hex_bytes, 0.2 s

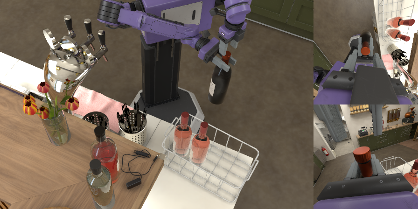R 302 1289 1051, 74 12 -66, -67 0 -75, 33. L 285 1205 1065, 0 100 0, -78 0 -63, 50. Camera 1486, 1 83 55, 100 -1 0

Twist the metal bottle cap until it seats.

8077FE7F4800800800FFF7ED7FE7F3800800800790
